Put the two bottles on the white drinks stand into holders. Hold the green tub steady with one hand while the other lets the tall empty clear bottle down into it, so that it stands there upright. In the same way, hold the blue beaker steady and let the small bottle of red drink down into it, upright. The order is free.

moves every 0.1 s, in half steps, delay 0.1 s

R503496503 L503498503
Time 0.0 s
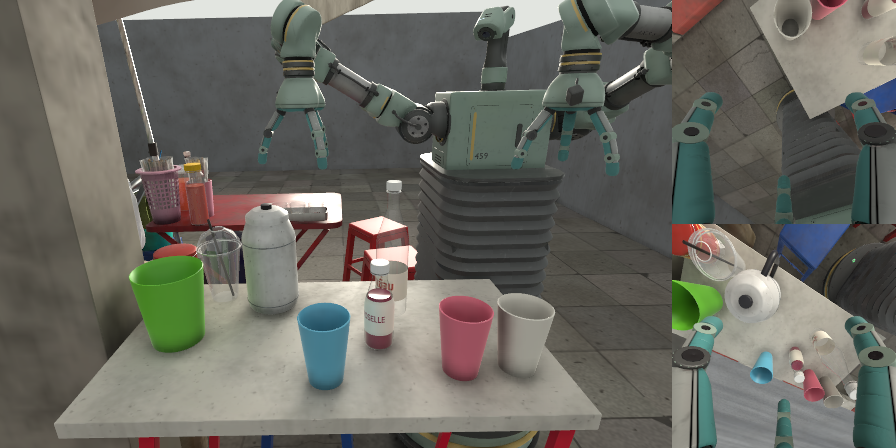C519 R484530441500600500600500500142t500418647i571541647m429541647e478474511 L603532420500600500400500500142t500582647i571459647m429459647e670482440

L503496503
Re505504493 Le494504503
Re509508495 Le493508507
R503496503e513512493 Le491512508
Re516514494 Le490514512
Re519516494 Le488516514
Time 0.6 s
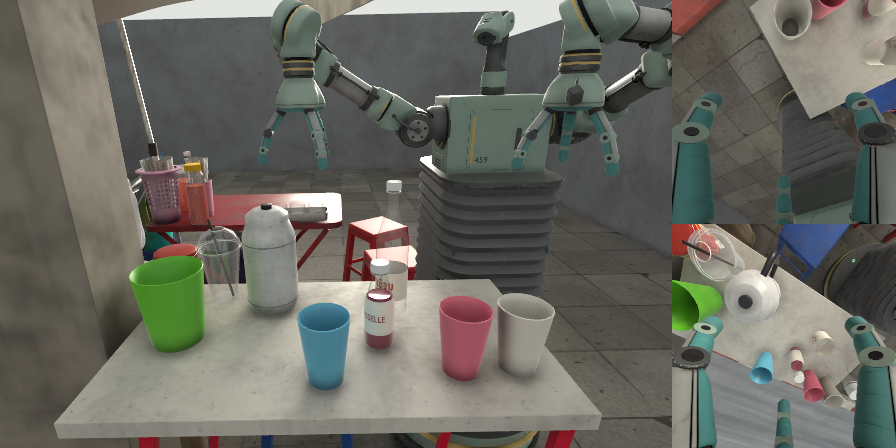C519 R484530441500600500600500500142t500418647i571541647m429541647e479476511 L603532420500600500400500500142t500582647i571459647m429459647e669483442

Re520520492 Le487518515
Re520518492 Le487518515
R501496501e517518492 Le488516514
Re514514492 Le488514511
R503498503 L503498503
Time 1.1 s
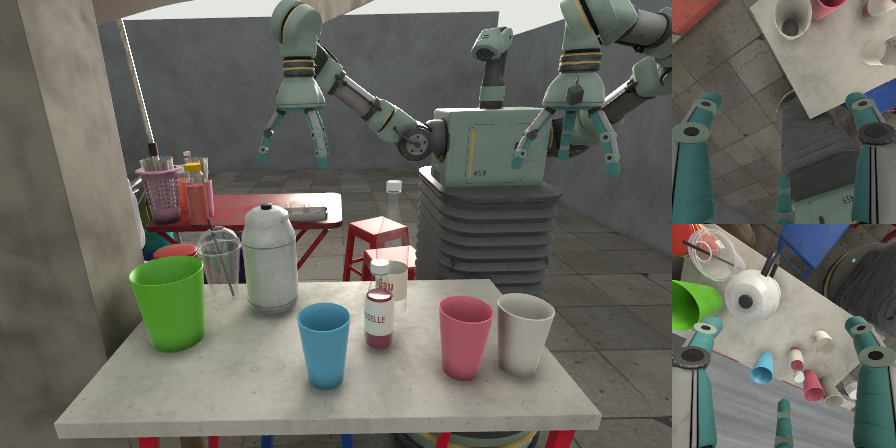C519 R484530441500600500600500500142t500418647i571541647m429541647e483479511 L603532420500600500400500500142t500582647i571459647m429459647e668486444

R503498503
hold
hold
hold
R508496485496502504500t500504500i497498500m503498500
R513496464490502507500t500512500i490494500m510494500
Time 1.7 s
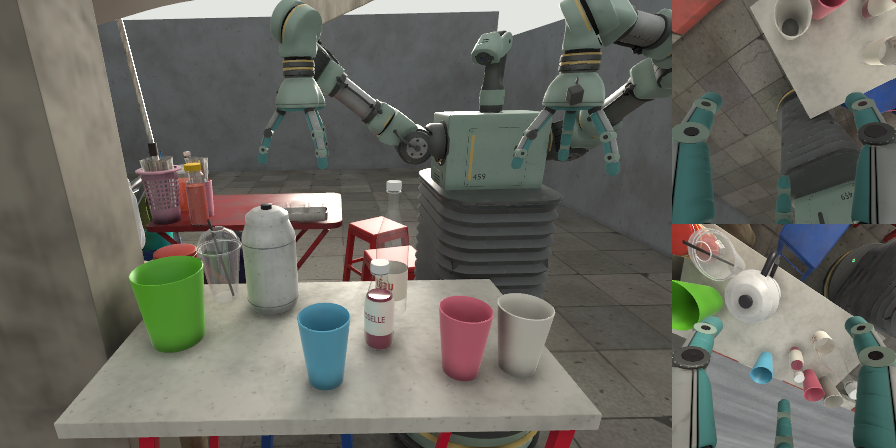C519 R484530441500600500600500500142t500418647i571541647m429541647e484480511 L603532420500600500400500500142t500582647i571459647m429459647e668487445

R523512430485504511500i490494500m510494500
R530534402483504511500t500509499i491495499m509495499
R535562384483504511500t500506500i492495500m508495500
R534582377483504511500t500506500i496498500m504498500
R532596378483504511500i499500500m501500500e513542399
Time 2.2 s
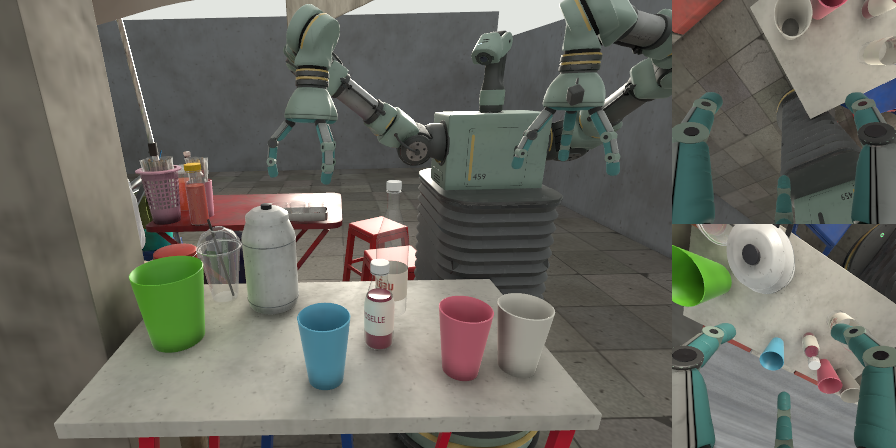C519 R489539419492599489600508496114t500434647i556532647m444532647e486482496 L603532420500600500400500500142t500582647i571459647m429459647e668487445

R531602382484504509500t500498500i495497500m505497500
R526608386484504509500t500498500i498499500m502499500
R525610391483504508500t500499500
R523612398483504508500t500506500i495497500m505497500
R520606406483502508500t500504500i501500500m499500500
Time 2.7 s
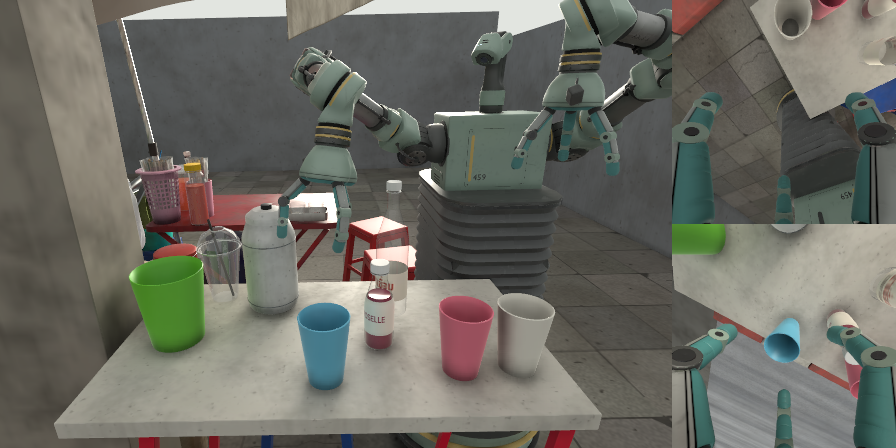C519 R494560397485597480599513493110t500434647i553531647m447531647e490489479 L603532420500600500400500500142t500582647i571459647m429459647e667487445

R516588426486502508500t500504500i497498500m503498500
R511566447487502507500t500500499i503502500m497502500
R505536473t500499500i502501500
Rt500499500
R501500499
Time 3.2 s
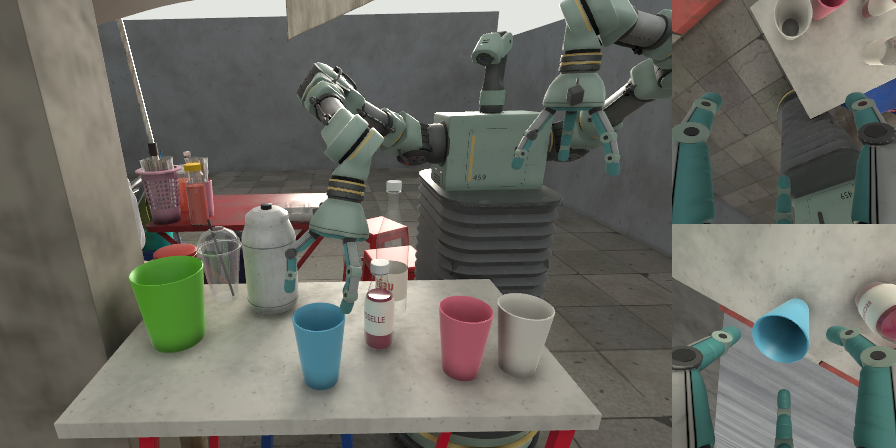C519 R496576383481594473598517490108t500438646i553531647m447531647e495498466 L603532420500600500400500500142t500582647i571459647m429459647e667487445

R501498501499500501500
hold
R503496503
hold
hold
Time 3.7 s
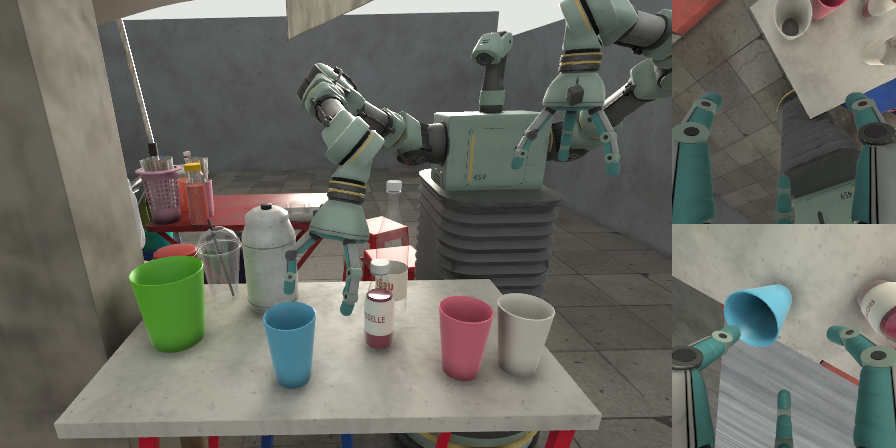C519 R496576383480594472598517490108t500438647i553531647m446531647e495498466 L603532420500600500400500500142t500582647i571459647m429459647e667487445

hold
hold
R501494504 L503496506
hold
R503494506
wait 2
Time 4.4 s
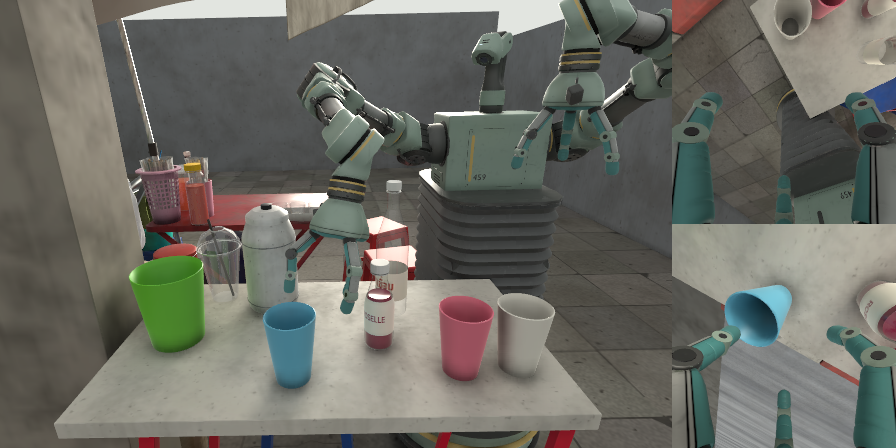C519 R496576383480594472598517490108t500438647i553531647m446531647e494498466 L603531421500600500400500500142t500582647i571459647m429459647e668487445

R501496501
hold
R494496503e497512497
R470496506e487518504
R442496507
R423496508
R426496508
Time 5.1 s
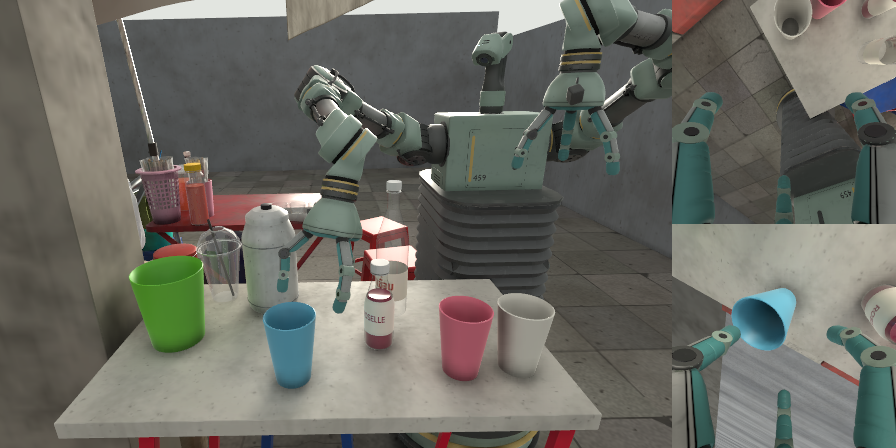C519 R492576384480594472598517489108t500438647i553531647m446531647e492500468 L603531421500600500400500500142t500582647i571459647m429459647e668487446

R452496506
hold
hold
hold
hold
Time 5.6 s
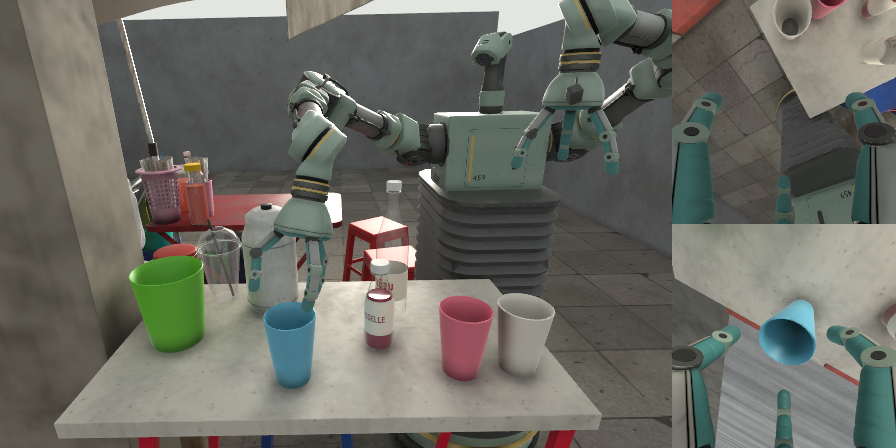C519 R482576384481594472598517490108t500438647i553531647m446531647e489502470 L603531421500600500400500500142t500582647i571459647m429459647e668487446

R500518500t500503500i499500500m501499500
R497538497t500512500i492496500m508495500
R495558494i490495500m510494500
R493560493499500499500t500499500i500499500m501500500
R495552494t500501500i497498500m503498500
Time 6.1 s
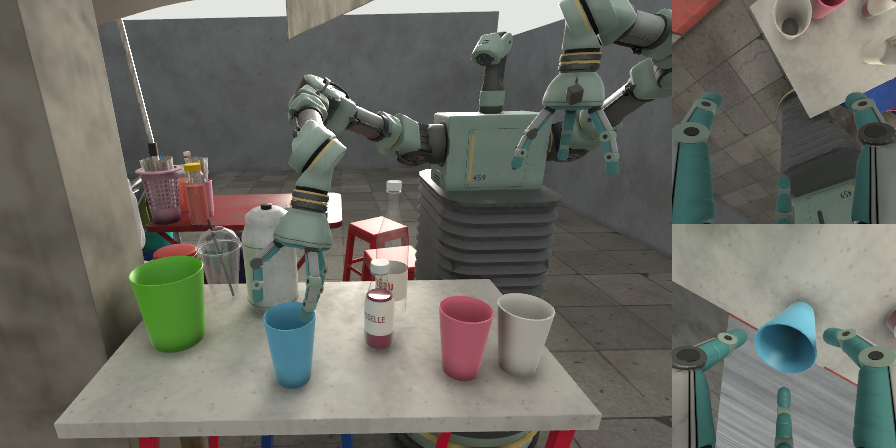C519 R481583383480594472598517490090t500448647i546527647m453527647e489506467 L603531421500600500400500500142t500582647i571459647m429459647e668487446

R497540497t500496500m503498500
R500522497t500502500m503498500
Rt500503500i497499500m503499500
Rt500504500
R503496503t500501500i498499500m502499500
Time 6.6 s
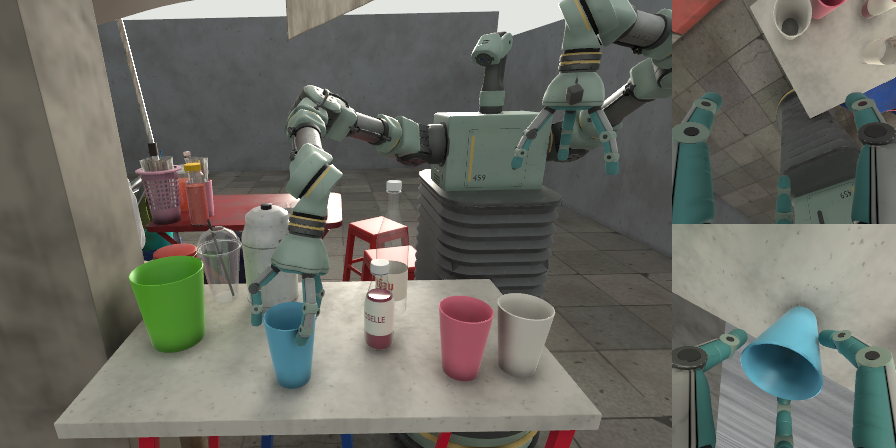C519 R480590382481594472598517489088t500447647i544526647m456526647e489510466 L603531421500600500400500500142t500582647i571459647m429459647e668487446

Rt500505500i492495499m508495499
Ri496497500m504497500
Rt500505500i496497500m504497500
Rt500502500i496498500m504498500
Rt500506499i490494498m510494498
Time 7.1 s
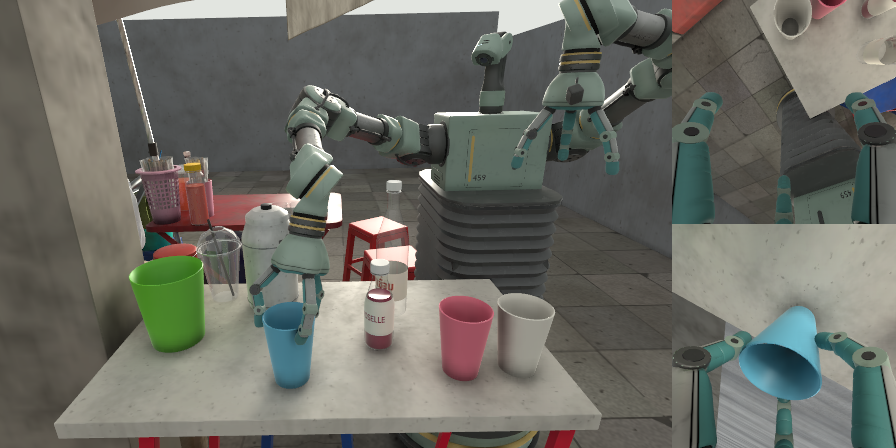C519 R480590382481594472598517489079t500451647i541523647m460524647e489510466 L603531421500600500400500500142t500582647i571459647m429459647e668487446

Rt500511499i485491497m515491497
Ri485491497m515491497
Rt500510499i485492497
hold
hold
R503478503
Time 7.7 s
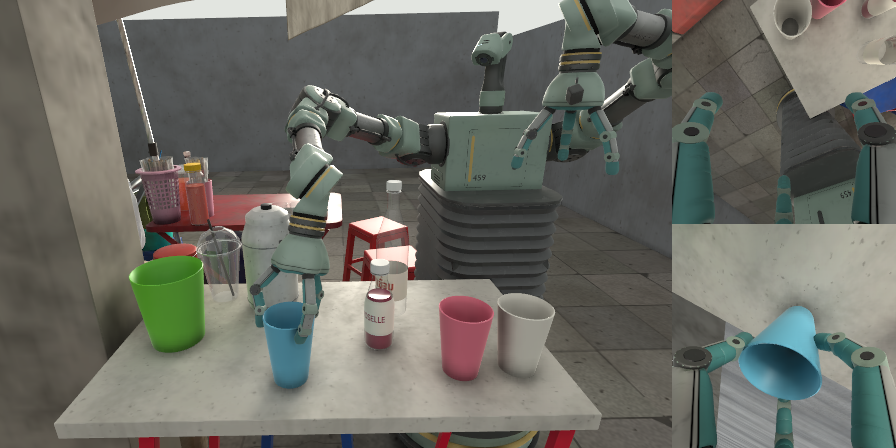C519 R480590382481594472598517489076t500453647i539523647m461523646e489510466 L603531421500600500400500500142t500582647i571459647m429459647e668487446

R503458503500498500500
R508428503500492500500
R515408508501484501500e501468516
R527386508501474501500
R535374509500468500500
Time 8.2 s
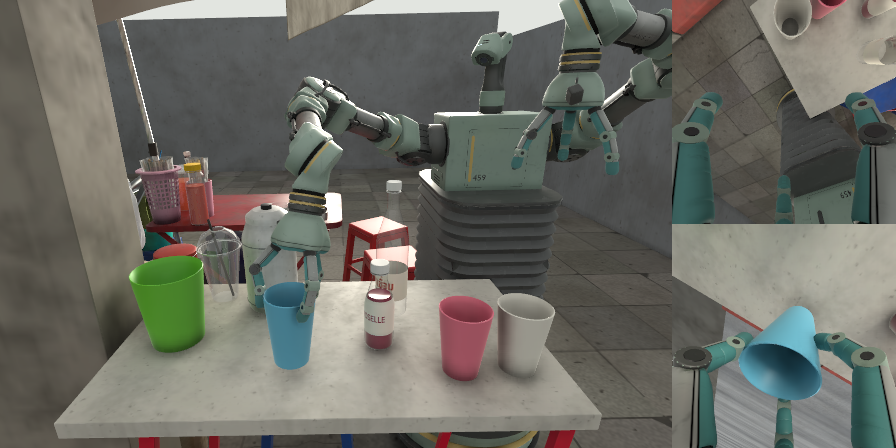C519 R482576383483594471599517497076t500453647i539523647m461523646e489503469 L603531421500600500400500500142t500582647i571459647m429459647e668487445

R545368505500462500500
R555368504500460500500
R565374506500458500500
R573382509500456500500
R583394514500454500500
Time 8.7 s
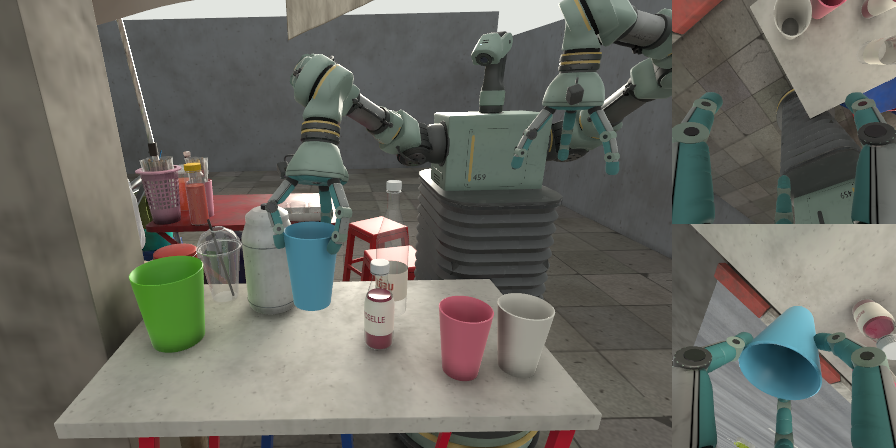C519 R492551383492594467596517523076t500453647i539523647m461523646e492493473 L603531421500600500400500500142t500582647i571459647m429459647e668487445

R591404517501454501500e525464507
R601420524501452501500
R606434533500452500500
R611452544500450500500
R612466552500450500500
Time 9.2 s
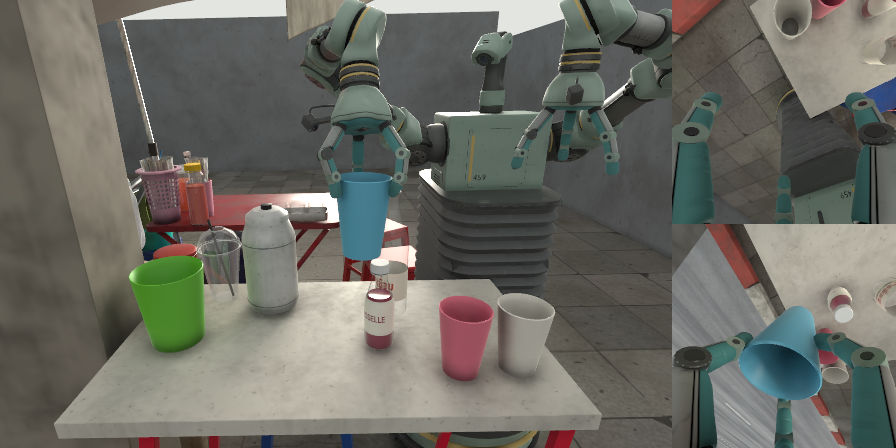C519 R515533388504594466580517558076t500453647i539523647m461523646e496483477 L603531421500600500400500500142t500582647i571459647m429459647e668487445

R613486562500450500500
R613502567500452500500e491498514
R609518574501454499500
R604532578501456499500
R598544581501456499500i485493497m515493497
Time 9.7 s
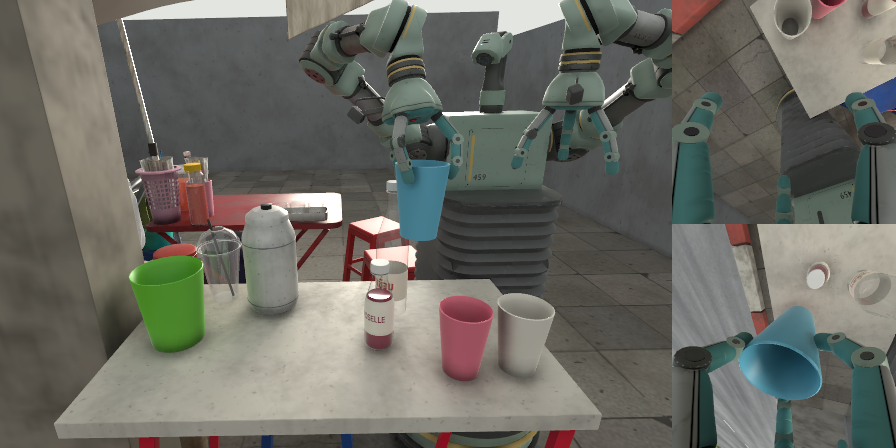C519 R539534402515594470554517582075t500453647i539523647m461523646e495481481 L603531421500600500400500500142t500582647i571459647m429459647e667487445

R593556580499456499500
R587566580500458500500
R581578580501460499500e488530484
R575588575501460499500
R568596571501460499500
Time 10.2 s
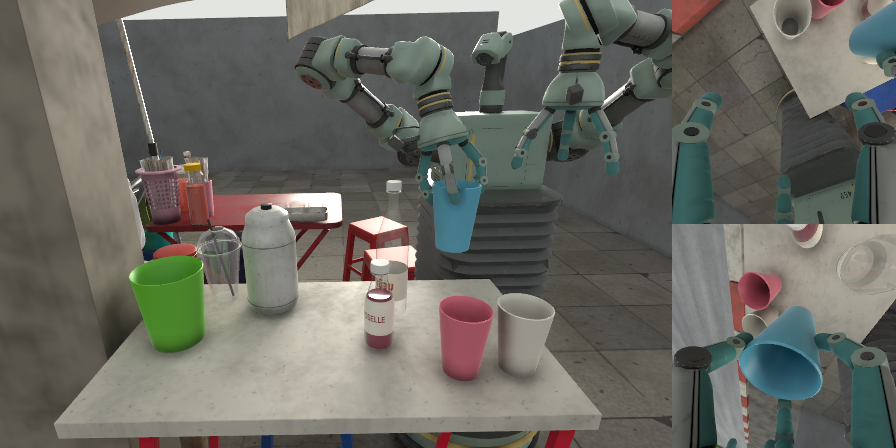C519 R556547418523594475529517594075t500453646i539523647m462523646e492484482 L603531421500600500400500500142t500582647i571459647m429459647e667487445

R561604564500462500500
R556610558500464500500
R547616549501464499500e505548446
R538612538501466499500e508554444
R526596525501474499500
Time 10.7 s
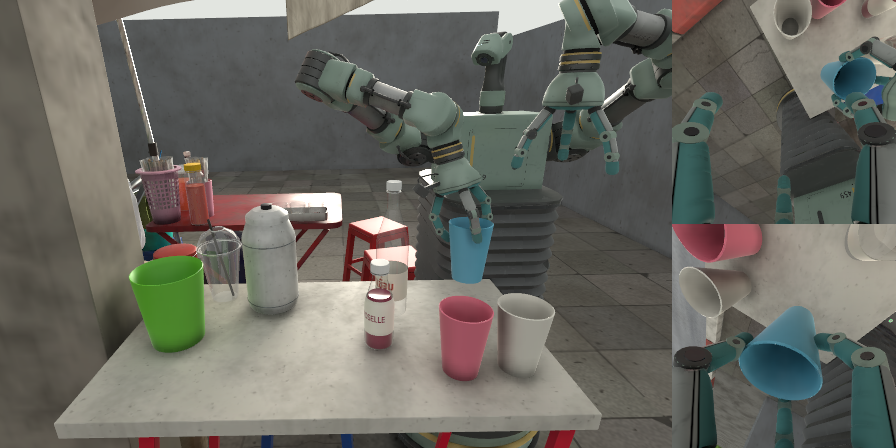C519 R569573431529594484500517599075t500453646i539523647m462523646e493494471 L603531421500600500400500500142t500582647i571459647m429459647e667487445

R516572518500482500500
R509540510499490499500
hold
hold
hold
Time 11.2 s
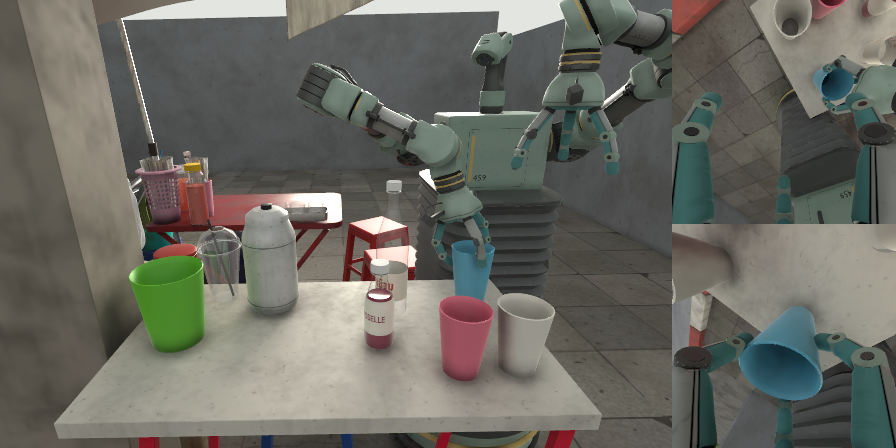C519 R571583433531594486492517598075t500453646i539523647m462523646e494498467 L603531421500600500400500500142t500582647i571459647m429459647e667487446

hold
hold
Ri484494497m514491497
R501498501
R503500500
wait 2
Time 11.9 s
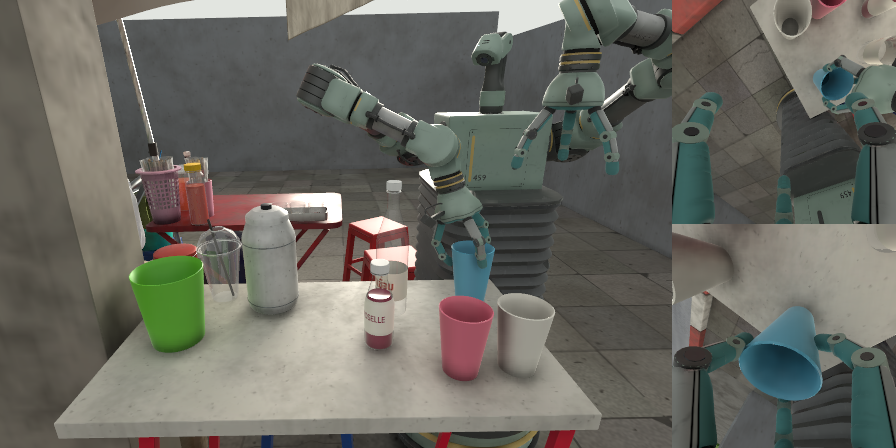C519 R571583432531594486492517598075t500453646i538523647m461523646e494498467 L603531421500600500400500500142t500582647i571459647m429459647e667487446

hold
R501512501503500503500i485493497m515493497
R503528500505500506500
R503536500
R503532500503500503500t500507499i489494498m511494498
R501520501t500502500i496498500m504498500
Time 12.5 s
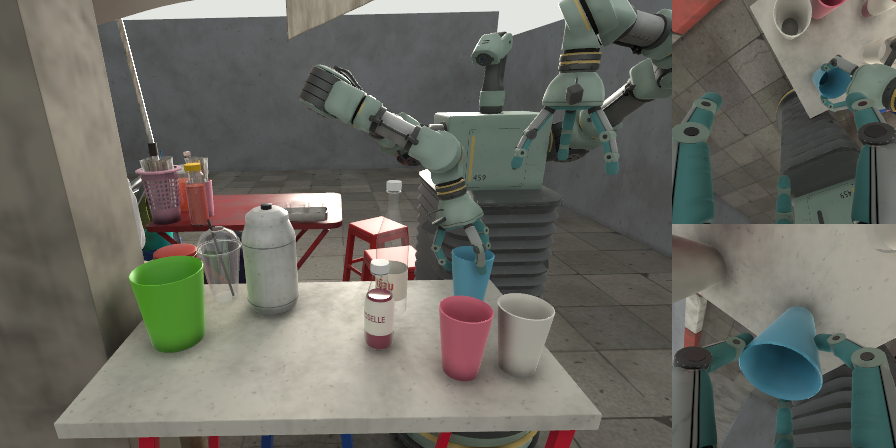C519 R571587432529595489492514599075t500453646i538523647m461523646e496499464 L603531421500600500400500500142t500582647i571459647m429459647e667487446

Rt500499500i501500500m499500500
Rt500498500i502501500m498501500
Rt500497500i503502500m498501500
Rt500496500i503502500m497502500
Rt500495500i505503500m495503500
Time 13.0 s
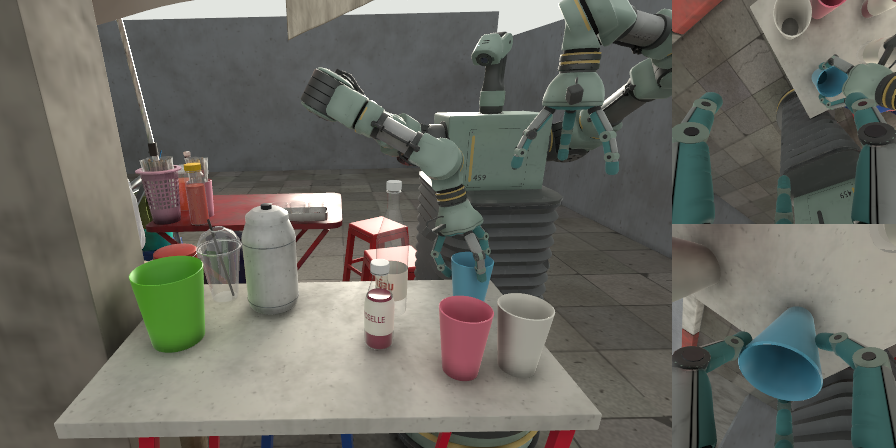C519 R571590432529595489491514599081t500451646i541525647m459524647e496501463 L603531421500600500400500500142t500582647i571459647m429459647e667487446

Rt500497500i504502500
Rt500499500i503501500
hold
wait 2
R498480504t500494500i506503500m494503500 L504516510t500492500i493504500m507504500
R496460504 L505534517t500488500i489506500m511506500
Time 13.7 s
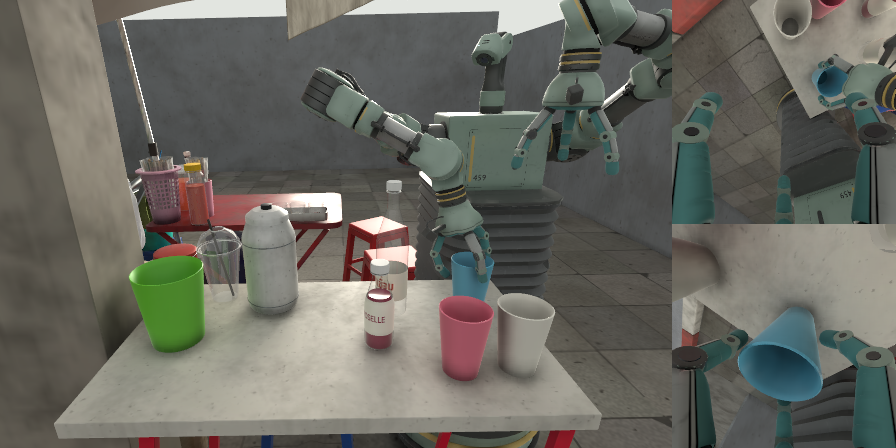C519 R571590432529595489491514599091t500446647i546527647m454527647e496500463 L603532421500600500400500500142t500582647i571459647m429459647e668487445

R494442505t500495500 L507546523498504504500t500491500i494503500m506503500
R491434505500498500500t500506500i496498500m504497500 L506544524498508510500t500498501i496502501m504502501
R490434504499496501500t500515500i490494500m510494500 L506536519496520520500t500503500i498501500m502501500
R487440498496490501500t500513500m510494500e483486529 L505530514494534532500t500500499
R481448479489476502500i490494500m510494500e483494523 L505530512490546542500t500497499
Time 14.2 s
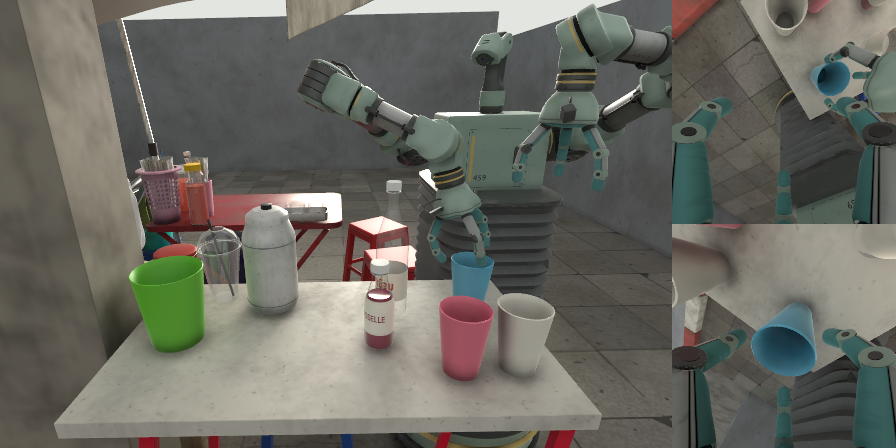C519 R569580433529595489491514599091t500448647i546527647m453527647e494496469 L604540424495600499400495505127t500573647i561464647m439464647e673494442

R471454456481464503500t500503500i491494500m509495500e482504519 L504534510485552549500t500497500i498501500m502501500
R458456425476452506500t500504500i496497500m504498500e485506511 L501540510481554553500t500495501i494504501m506504501
R446458403473448509500t500505500i496498500m504498500e491510502 L497544511476554554500t500499500i499501500m501501500
R436462388471444510500t500501500i498499500m501499500e496516493 L494550511471552554500i502499499m498499499
R429466386470444511500t500504500i493496499m507496499 L491558511467550552500
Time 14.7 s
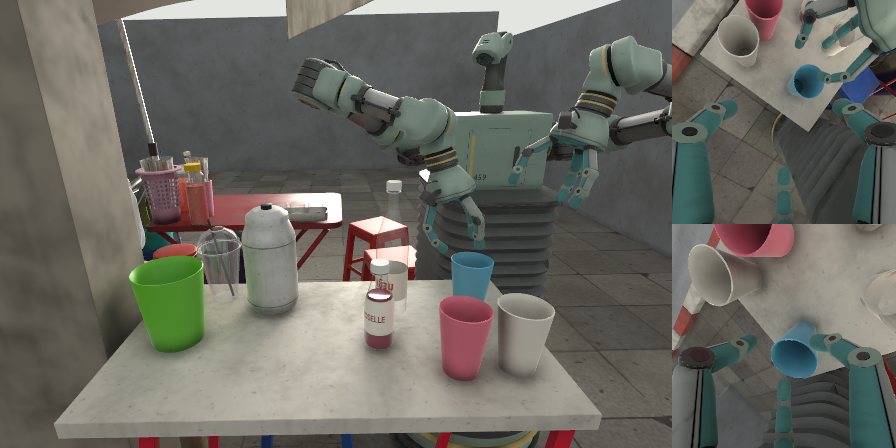C519 R560569419530594484462528588066t500459647i535520647m464521647e490496473 L602549426457590496419463546117t500568647i557467647m443467647e696519439

R420468395468442513500t500501500i499499500m501500500 L488564511462548551500
R411472408467440514500t500506499i494497499m506497499 L485570511460544551500
R397476435465434515500t500501500i502501500m499501500 L480578510457540550500
R387480465462430518500 L476584509454538550500
R381486506459428521500t500498500e439542564 L471594507450534549500
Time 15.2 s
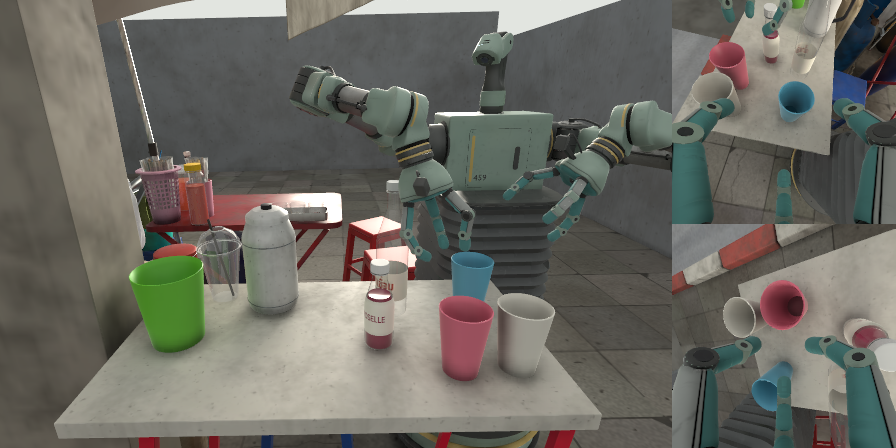C519 R544564399530592476429539559057t500463646i531518646m469518646e488499473 L599561428428569494453458577122t500569647i560465646m440465646e707543442

R382492540457426524500e427552589 L467598508450530549500
R394500565458426525500 L464600508450524546500
R413508571459430527500m499500500 L464596506453518543500
R441510554466442523500 L472580502462512532500
R465510532475456520500 L479560500472508523500
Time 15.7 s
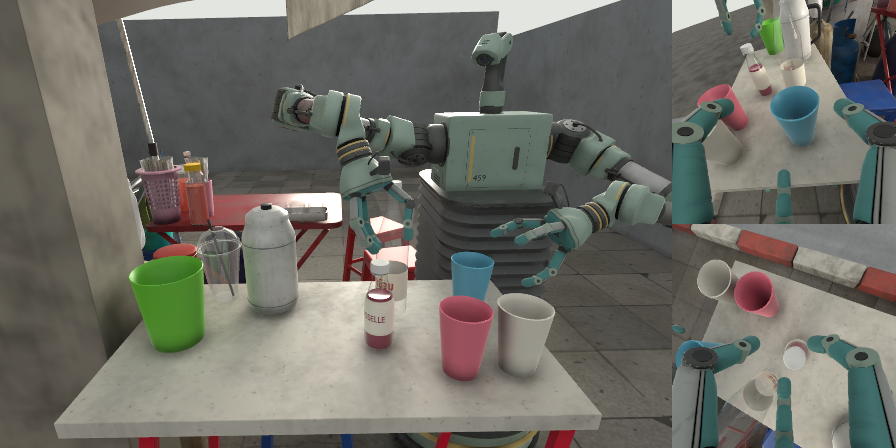C519 R518563407532588464406533497062t500461646i533519647m467519646e472513495 L590583429406534492485482597122t500569647i560465646m440465646e710578456

R484504512487474512500 L489532500484504512500
L496514501493502507500
R501498501499496501500
hold
hold
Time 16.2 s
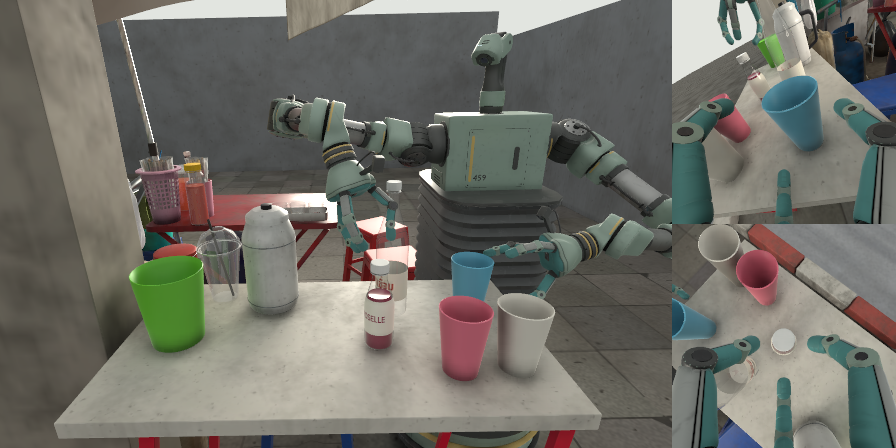C519 R515564409531587461405525479062t500461646i533519647m466519646e470515498 L588589428404526492489490599122t500569647i560465646m440465646e709583459

hold
hold
L501496501
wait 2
R507512496t500504500i496498500m504498500 L483502502
R512526489 L465508500
R516540482t500504500i496498500 L448516499
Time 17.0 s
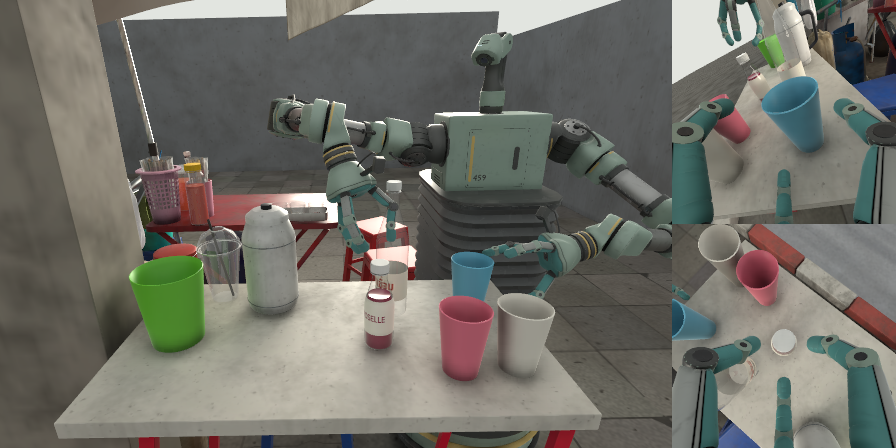C519 R515566409532587461405525479058t500463646i532518647m468518646e470515498 L586589428404526492489490599122t500569647i560465646m440465646e709583458

R518542481t500504500i496498500m504498500 L441520497t500495500i496502500m504502500
R515536484t500502500 L445520499t500490500i494504500m506504500
R513528488t500506499i492495498m508496498 L450518499t500495500i494503501m506503501
R509514495t500501500i498499500m501499500 L462514500t500501500i497502500m503502500
Rt500505499i494496498m506497498 L470510503t500501500i495503500m505503500
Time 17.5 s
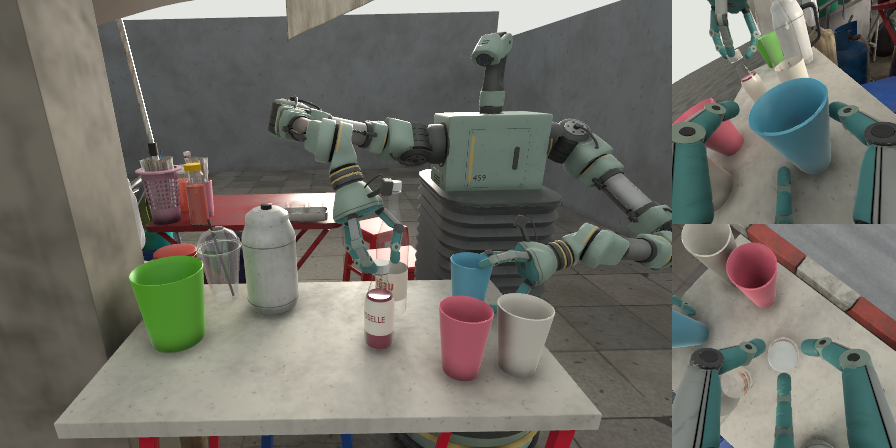C519 R518574405532587462405525479043t500469646i525514646m475515645e472515493 L574594428404526492489490599109t500562647i554469647m446469647e698587455

Rt500499501i503502501m497501501 L483506502t500499500
L491502502t500496500i496503500m504503500
Lt500495500i495503500m505503500
Rt500504500i497498501m502499501
Rt500505500 Lt500496500i495502500m501500500
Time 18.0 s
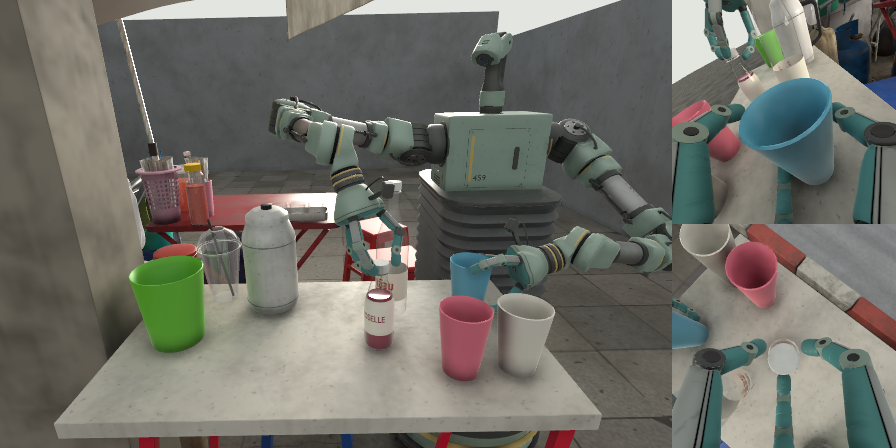C519 R518574405532587461405525479045t500470647i526515647m473515646e472515492 L571596427404526492489490599098t500560647i548473646m452472646e694589455

Rt500505500i496497500m504498500 Lt500501500i495502500
Rt500505500i495497500m505497500 Lt500498500i497502500m504503500
Rt500505500i495497500m505497500 Lt500495500i496504500m507505500
Rt500501500i495497500m504498500
Rt500499500i499500500m505497500 Lt500492500i495504500m507505500
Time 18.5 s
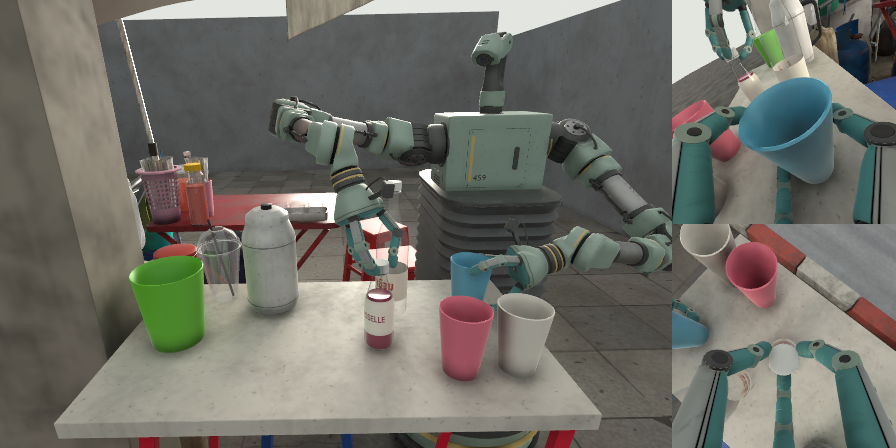C519 R518574405532587461405525479033t500476647i521512648m479512647e472515492 L571596427404526492489490599093t500559646i545474647m454473647e694589455

Rt500504499i496497498m503498499 Li495504500m505505500
Rt500509497i491495496m507496497
Rt500513495i486492493m511494494 Lt500494501i496505500
Rt500510497i489493495m509495496
Rt500509497
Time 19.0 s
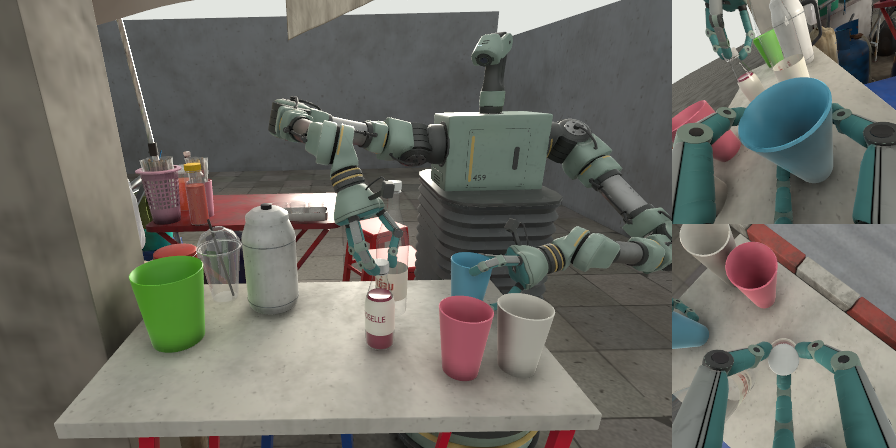C519 R518574405532587461405525479029t500477647i519512647m481511646e472515492 L571595427404526492489490599091t500559647i543474647m456473647e694589454

Lt500494500i498504500m503506500
hold
hold
R501480501
R504458502
R513426505500498503500e509474495
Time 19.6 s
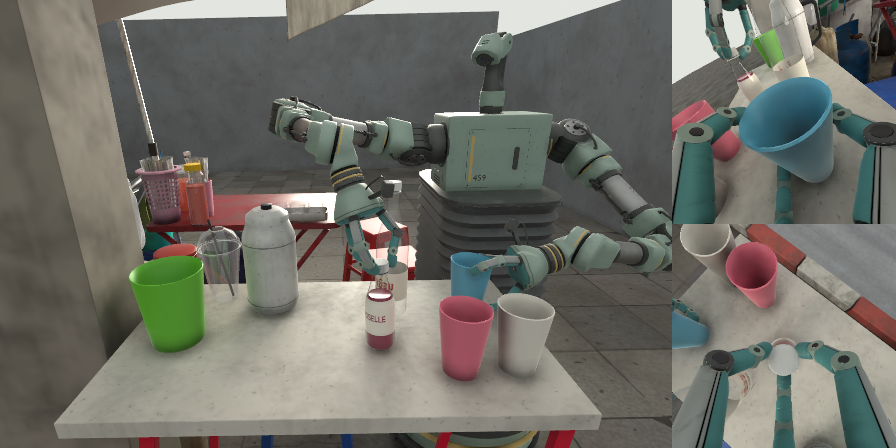C519 R518574405532587462405525479030t500477647i519512647m481511647e472515492 L571596427404526492489490599091t500559647i543475647m456474647e694589454

R528402510503494503500t500510496i489491495m510494495e515462489 Li499505500
R547384516504488504500t500511496i488490494m512493494
R566376521505484506500t500512495i486489493m513492493
R587380526507484507500
R602390534507482507500
